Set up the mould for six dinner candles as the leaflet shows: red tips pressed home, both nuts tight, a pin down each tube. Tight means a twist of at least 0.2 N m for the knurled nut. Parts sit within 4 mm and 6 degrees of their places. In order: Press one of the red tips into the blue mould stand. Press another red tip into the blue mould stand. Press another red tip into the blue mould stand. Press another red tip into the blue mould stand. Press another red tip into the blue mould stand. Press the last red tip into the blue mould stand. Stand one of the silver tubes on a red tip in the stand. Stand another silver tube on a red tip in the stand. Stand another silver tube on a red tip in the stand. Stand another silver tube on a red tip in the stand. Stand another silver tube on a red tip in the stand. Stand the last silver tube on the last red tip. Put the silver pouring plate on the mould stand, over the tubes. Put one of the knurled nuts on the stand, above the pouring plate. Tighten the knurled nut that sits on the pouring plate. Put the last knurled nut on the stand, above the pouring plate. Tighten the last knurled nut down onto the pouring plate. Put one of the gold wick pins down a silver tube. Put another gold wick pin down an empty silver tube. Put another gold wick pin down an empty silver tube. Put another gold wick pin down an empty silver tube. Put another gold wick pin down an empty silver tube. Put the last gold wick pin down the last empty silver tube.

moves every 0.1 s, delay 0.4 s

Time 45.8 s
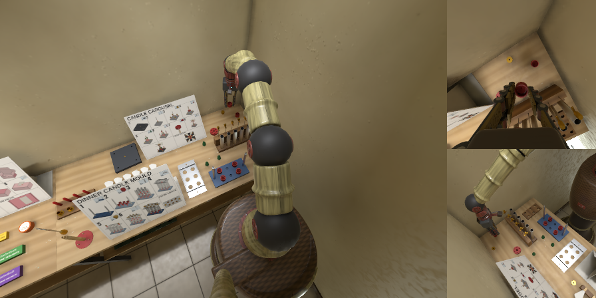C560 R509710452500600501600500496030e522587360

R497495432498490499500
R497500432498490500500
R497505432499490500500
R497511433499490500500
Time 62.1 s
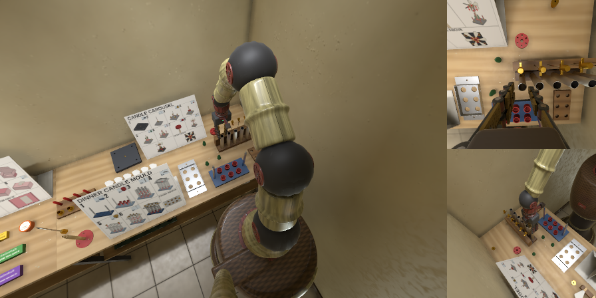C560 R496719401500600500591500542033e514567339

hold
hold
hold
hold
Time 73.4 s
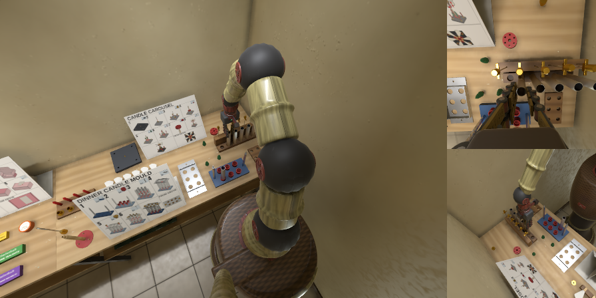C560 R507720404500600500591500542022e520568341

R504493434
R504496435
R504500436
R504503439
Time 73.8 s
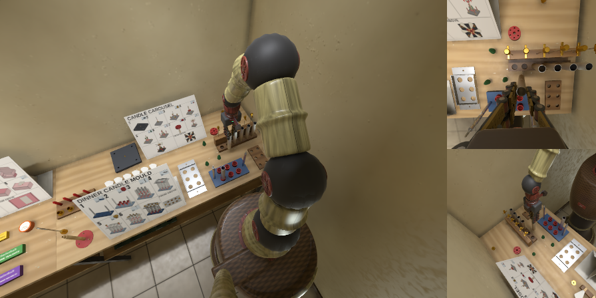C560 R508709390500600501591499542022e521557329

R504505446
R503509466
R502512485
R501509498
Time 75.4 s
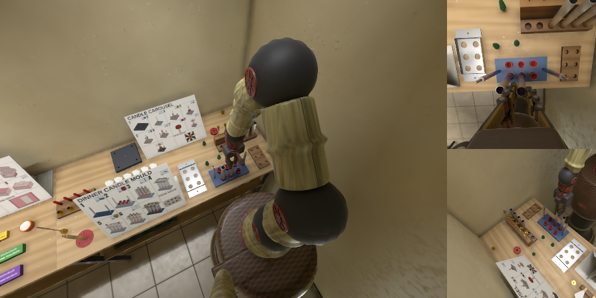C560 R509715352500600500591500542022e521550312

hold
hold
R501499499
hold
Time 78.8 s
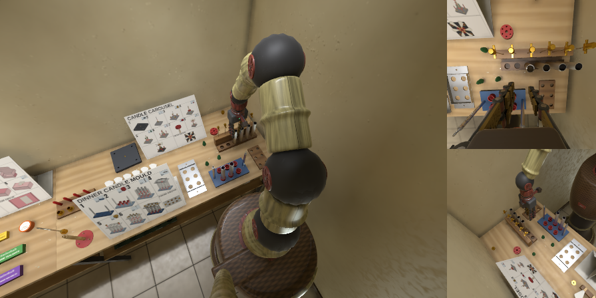C560 R516711403500600499591501542033e525562336

R499501497
hold
hold
R499506499
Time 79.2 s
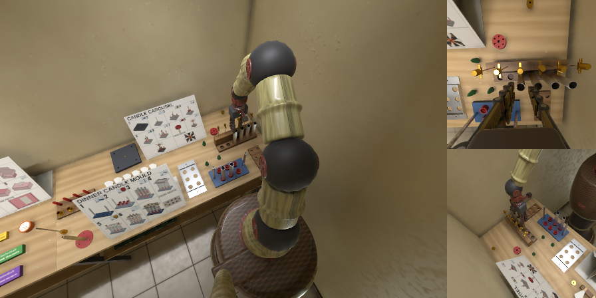C560 R518717409500600499591500542033e526568341

R499512499
R500515498
R500513499500500500482
R500508498
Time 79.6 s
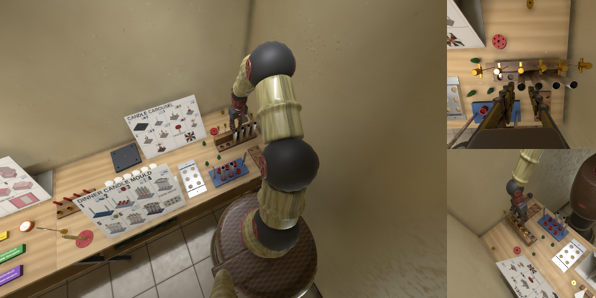C560 R517718410500600500591500542033e525568343

hold
R500499498
hold
hold
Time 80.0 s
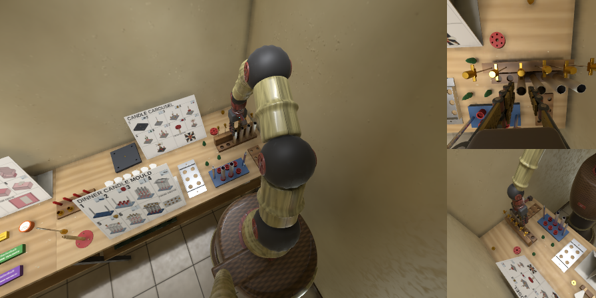C560 R517724410500600500591500542033e525572345

hold
hold
R500499498500500500490
R500497498
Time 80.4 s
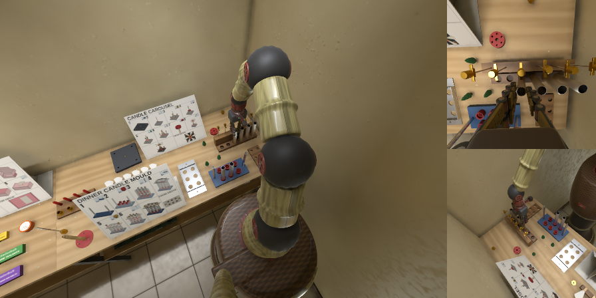C560 R517724410500600500591500542023e525572345

R500490498
R500480499
R500467495
R501460487
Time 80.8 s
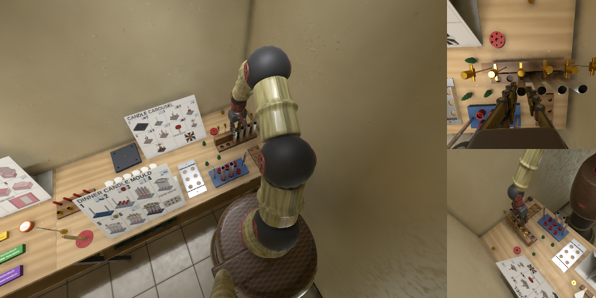C560 R517724410500600500591500542022e525572345

R503467465
R505480444
R505488433
R505488432
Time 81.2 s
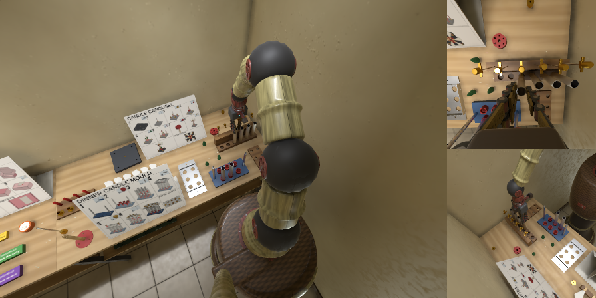C560 R517715408500600500591500542022e525567341

R506488432499500500500
R506491434
R505503442
R504515454
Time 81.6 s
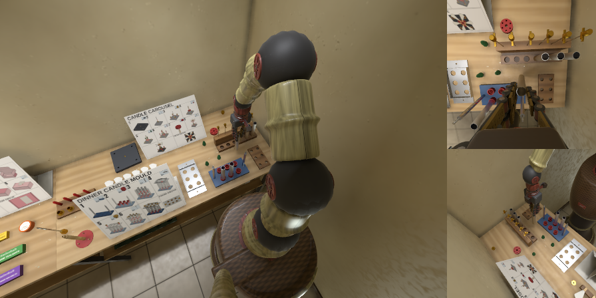C560 R519707386500600501591500542022e527554326

R503522474
R502520492
R501512500
hold
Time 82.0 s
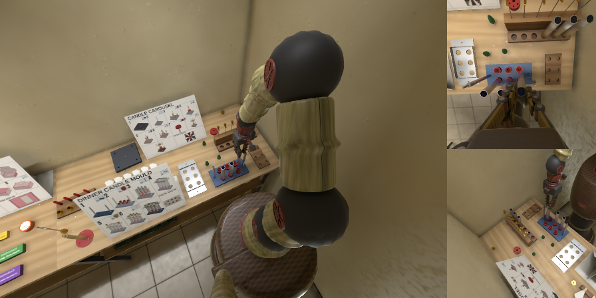C560 R521706361500600501591500542022e528546310

hold
R501497497
hold
hold
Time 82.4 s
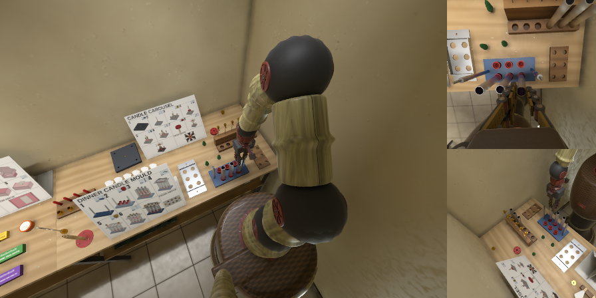C560 R521714357500600500591500542022e528549313

R499502501
R499504500
R500506499
R501506499
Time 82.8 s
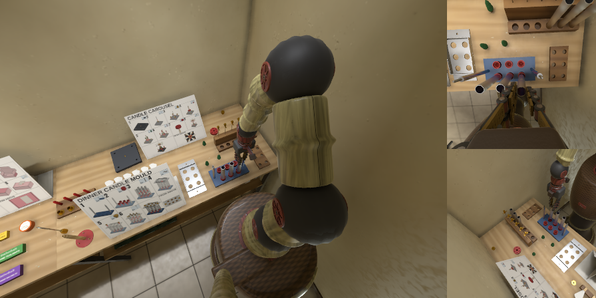C560 R521713357500600500591500542022e528549313

R501505499
R500504499
hold
hold
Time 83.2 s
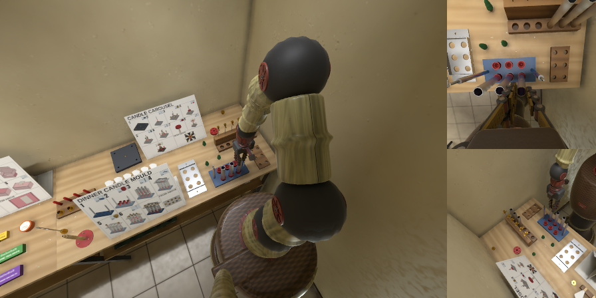C560 R521716357500600500591500542022e527551315

R500500498500500500514
R500500499500500500511
hold
R501500499
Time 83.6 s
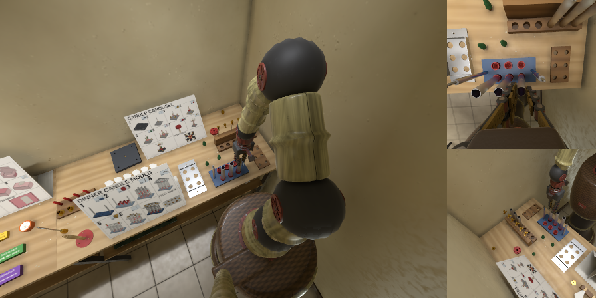C560 R521717357500600500591500542022e527552316

hold
hold
hold
hold
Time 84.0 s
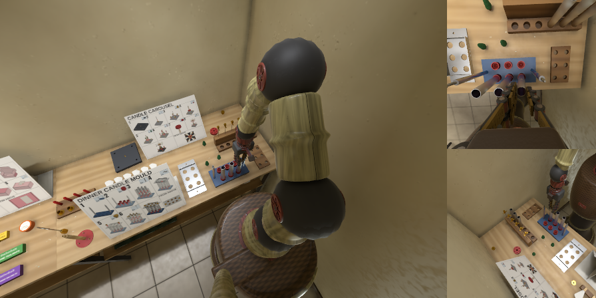C560 R521717357500600500591500542024e527552316

R500497499
R500491499
R501483499
R501471502
R501463508
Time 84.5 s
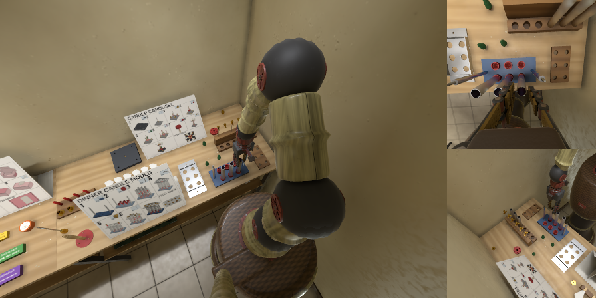C560 R521717357500600500591500542033e527552316

R503468527
R506480547
R507491561
R507496563
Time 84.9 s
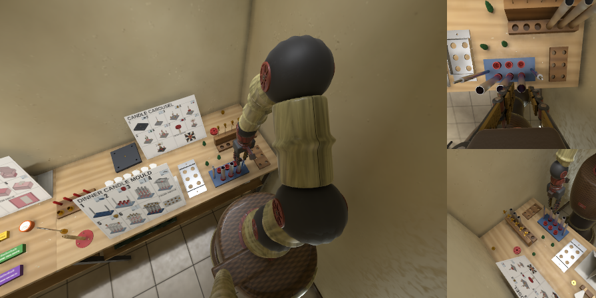C560 R521709358500600501591500542033e528546308

R507502560
R507506557
R507512555
R507516554
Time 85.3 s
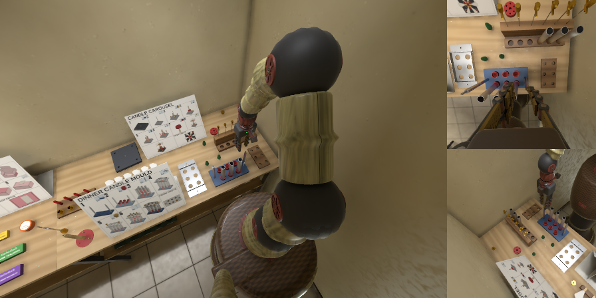C560 R523702378500600500591500542033e529549319

R505522546
R503524535
R502522517
R501516504
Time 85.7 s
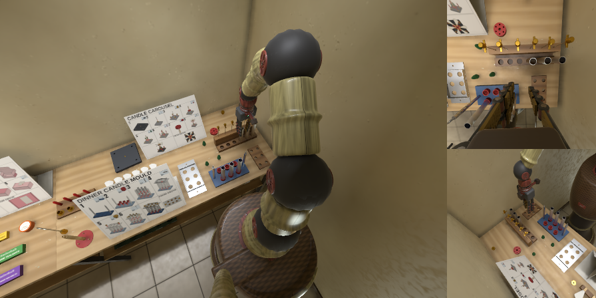C560 R526706402500600499591500542033e530560335

R500507497
hold
hold
R499499499
